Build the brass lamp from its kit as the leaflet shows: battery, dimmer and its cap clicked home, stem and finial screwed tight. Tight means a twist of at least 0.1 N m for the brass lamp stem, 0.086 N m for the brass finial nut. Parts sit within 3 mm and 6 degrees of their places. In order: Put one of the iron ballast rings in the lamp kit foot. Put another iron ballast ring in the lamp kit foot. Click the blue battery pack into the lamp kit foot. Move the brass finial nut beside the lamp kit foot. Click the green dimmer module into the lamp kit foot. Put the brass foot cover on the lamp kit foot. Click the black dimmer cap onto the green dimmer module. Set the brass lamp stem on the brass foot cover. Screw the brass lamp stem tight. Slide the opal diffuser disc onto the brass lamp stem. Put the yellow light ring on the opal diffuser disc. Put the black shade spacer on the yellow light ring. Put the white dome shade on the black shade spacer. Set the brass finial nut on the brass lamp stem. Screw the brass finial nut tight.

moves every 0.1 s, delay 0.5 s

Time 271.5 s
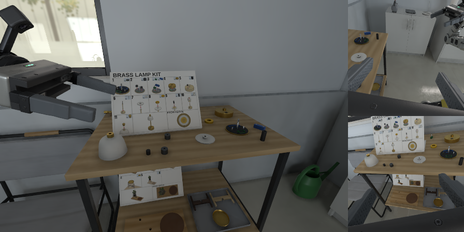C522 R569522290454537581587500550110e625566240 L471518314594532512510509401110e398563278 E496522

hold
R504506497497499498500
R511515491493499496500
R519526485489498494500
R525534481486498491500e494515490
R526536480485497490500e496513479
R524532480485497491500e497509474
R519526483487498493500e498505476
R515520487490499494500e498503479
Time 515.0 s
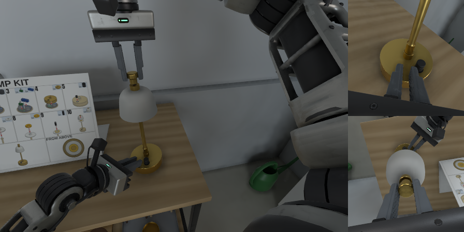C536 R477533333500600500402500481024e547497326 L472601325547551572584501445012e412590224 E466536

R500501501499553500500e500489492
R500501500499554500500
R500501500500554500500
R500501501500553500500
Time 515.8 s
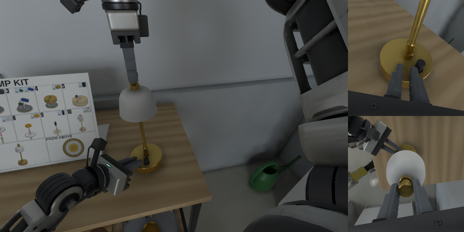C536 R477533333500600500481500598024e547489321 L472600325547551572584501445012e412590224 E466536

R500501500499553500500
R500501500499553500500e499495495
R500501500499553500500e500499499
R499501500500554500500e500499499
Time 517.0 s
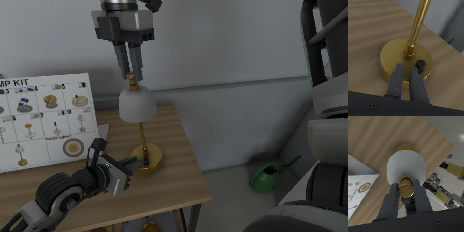C536 R477534333500600500583500445024e546481314 L472601325547551572584501445012e412590224 E466536

hold
hold
hold
R499501501500500500510
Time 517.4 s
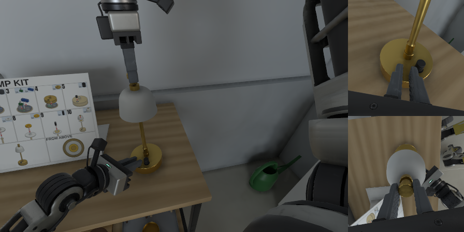C536 R477534333500600500528500404024e546480313 L472601325547551572584501445012e412590224 E466536

R499501501500500500508
hold
hold
R500500500500490500500
R500500500500470500500
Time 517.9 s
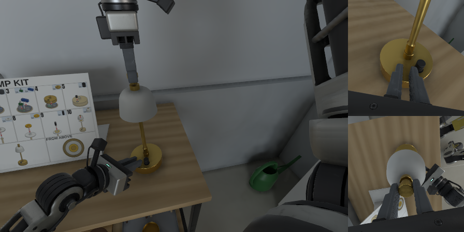C536 R477534333500600500527500404024e546480313 L472601325547551572584501445012e412590224 E466536

R500501501500453500500
R500501502500447500500
R500501501500447500500
R500500501500447500500
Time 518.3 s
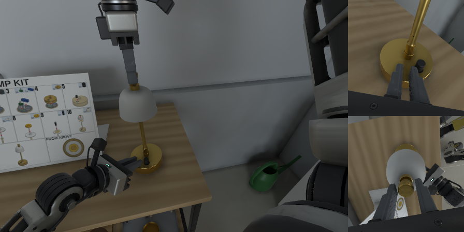C536 R477534333500600500528500404032e546480313 L472601325547551572584501445012e412590224 E466536

R500501501500446500500
R500501501500446500500
R499501501500447500500
R499500501500447500500e499508506
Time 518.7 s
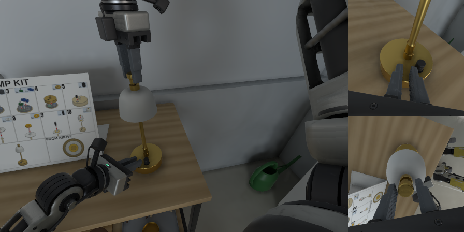C536 R477534333500600500581500442032e547485318 L472601325547551572584501445012e412590224 E466536

R500500501500446500500
R500500500500446500500
R500501501500447500500
R499501501500447500500
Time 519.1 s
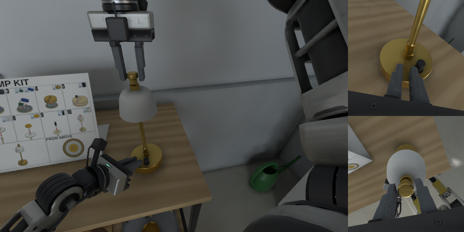C536 R477534333500600500600500507032e547489321 L472601325547551572584501445012e412590224 E466536

R499501501500446500500e499507504
R500501501500446500500
R500501501500447500500
R500501501500447500500
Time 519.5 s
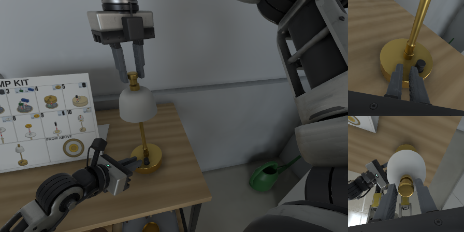C536 R477534333500600500558500581032e547494324 L472601325547551572584501445012e412590224 E466536

R500500501500446500500
R500500500500446500500e499502501
R499501500500447500500e500497498
R499501500500447500500
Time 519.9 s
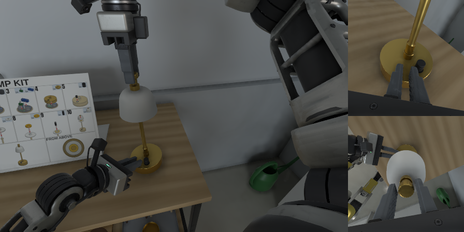C536 R477534333500600500484500599032e546498327 L472601325547551572584501445012e412590224 E466536

R500501501500446500500e499499500
R500501502500446500500e500497499
R500500501500447500500
R499500500500447500500e499498499
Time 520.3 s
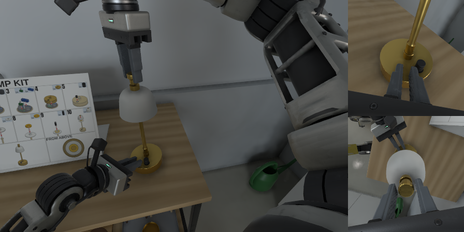C536 R477534333500600500425500566032e546500328 L472601325547551572584501445012e412590224 E466536

R499501501500446500500
R500500501501446500500
R500501501500456500500e499504502
R500501501500477500500
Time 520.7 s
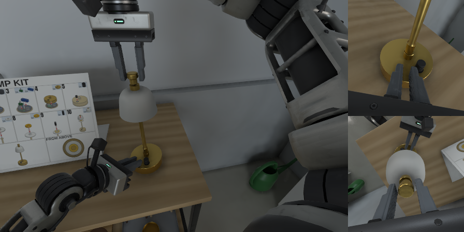C536 R477534333500600500400499494032e546499327 L472601325547551572584501445012e412590224 E466536

hold
hold
R500500501500500500483
hold
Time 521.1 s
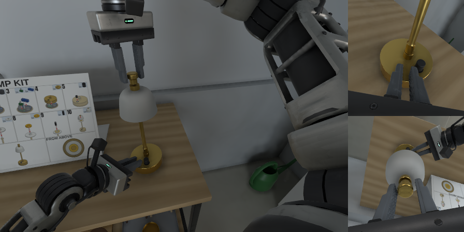C536 R477534333500600500434500425032e546501328 L472601325547551572584501445012e412590224 E466536

hold
hold
R500500500500503499500
R500500500500520499500
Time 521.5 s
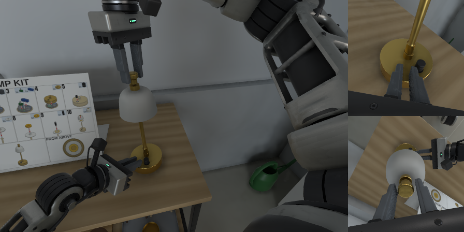C536 R477534333499600500451500413032e546501328 L472601325547551572584501445012e412590224 E466536

R500500501500540500500
R500500501500551500500
R500500501500553500500e502491495
R499500500500553500500
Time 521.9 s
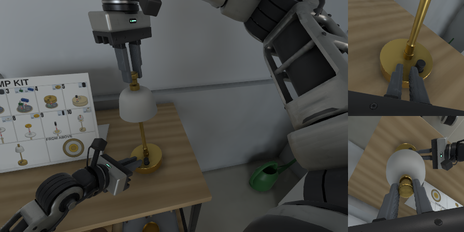C536 R477534333499600500450500413024e546501328 L472601325547551572584501445012e412590224 E466536

R500500500500554500500
R500500501500554500500e502491495
R500500501500553500500
R500500500500553500500
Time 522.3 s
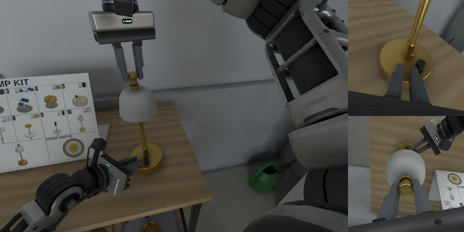C536 R477534333500600500407500463024e546498327 L472600325547551572584501445012e412590224 E466536

R500500500500554500500e502490493
R500500500500554500500
R499501501500553500500
R499501501500553500500e501489492
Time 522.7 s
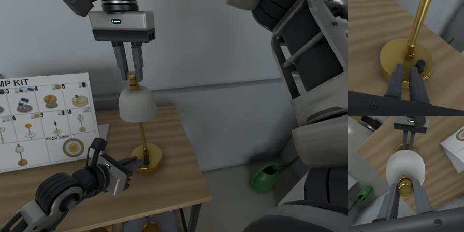C536 R477534333500600500405500531024e547495325 L472601325547551572584501445012e412590224 E466536

R500501500500554500500
R500501500500554501500
R500501501500553500500e500489491
R500501501500553500500
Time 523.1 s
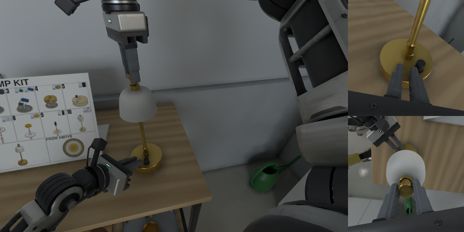C536 R477534333500600500454500589024e547491322 L472600325547551572584501445012e412590224 E466536

R500501500500554500500
R500501500500554500500
R499501500499553500500
R499501501499553500500e498494495
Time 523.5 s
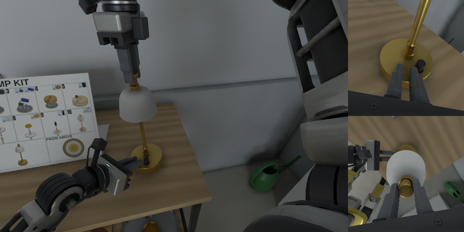C536 R477534333500600500531500595024e547487319 L472601325547551572584501445012e412590224 E466536

R500501501500554500500e500499499
R500501500500554500500e500500500
R500501500500553500500e500501501
R499501500500553500500e500501501
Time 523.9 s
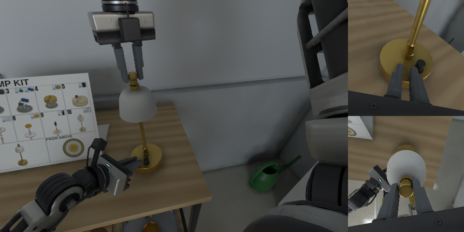C536 R477534333500600500589500546024e547483316 L472601325547551572584501445012e412590224 E466536

R500501501499554500500e500500500
R500501501499554500500
R499501500500551500500
R500501500500534500500
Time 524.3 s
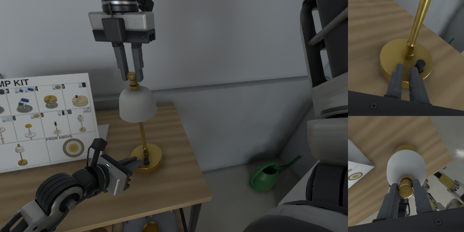C536 R477534333500600500592500460024e547481314 L472601325547551572584501445012e412590224 E466536

hold
R500501501
R499501501500500500500
hold
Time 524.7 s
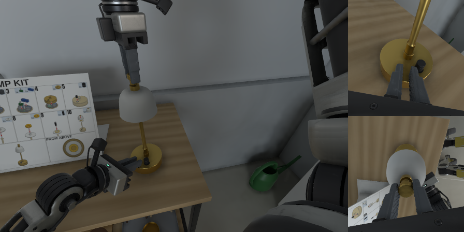C536 R477534333500600500546500411024e546481314 L472601325547551572584501445012e412590224 E466536

R500501501500500500510
R500501501500500500508
hold
hold
R499500501500498500500
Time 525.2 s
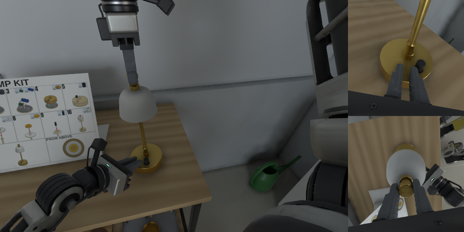C536 R477534333500600500527500404024e546479312 L472601325547551572584501445012e412590224 E466536

R499500501500480500500
R500500501500460500500
R500501501500449500500
R500501501500447500500
R500501501500447500500
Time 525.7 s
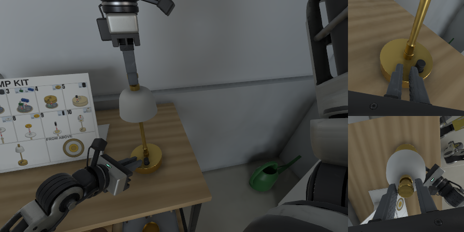C536 R477534333500600500527500404032e546479312 L472601325547551572584501445012e412590224 E466536

R500500501500447500500
R500501500500446500500e500509507
R499501501500446500500
R499500501500447500500
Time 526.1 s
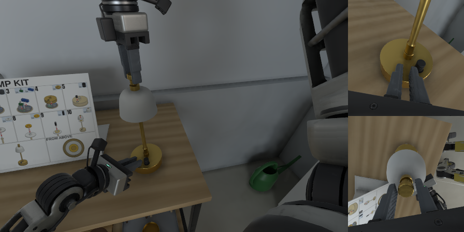C536 R477534333500600500568500427032e547482315 L472601325547551572584501445012e412590224 E466536

R500500501500447500500
R500501501500447500500
R500501501500447500500e499508506
R499501501500447500500
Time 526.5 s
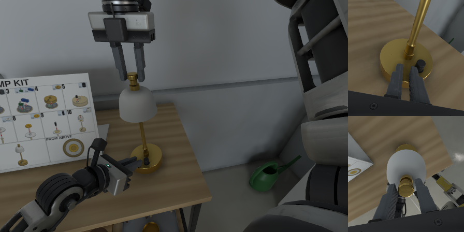C536 R477534333500600500600500506032e547488320 L472600325547551572584501445012e412590224 E466536

R500500500500446500500
R500501500500446500500
R500501501500447500500e499507504
R500501501500447500500
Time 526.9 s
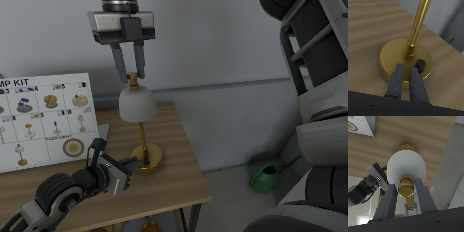C536 R477534333500600500573500568032e547492323 L472600325547551572584501445012e412590224 E466536

R499500501500447500500
R500501501500447500500
R500501501500447500500
R500501501500446500500e499501501
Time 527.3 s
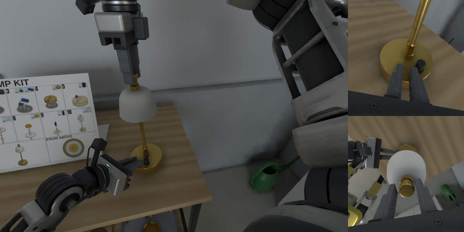C536 R477534332500600500494500600032e547496326 L472601325547551572584501445012e412590224 E466536

R499500501500446500500e500496498
R499500500500447500500
R500501500500447500500e499500500
R500501501500446500500e500498499
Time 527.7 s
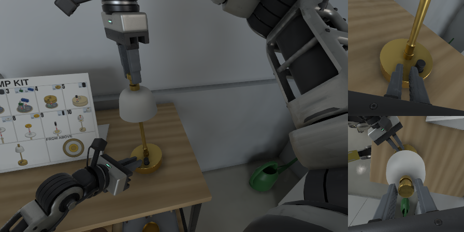C536 R477534333500600500426500567032e546500328 L472601325547551572584501445012e412590224 E466536

R500500501500446500500
R500500501500447500500
R499501501500449500500e498506503
R500501501500466500500
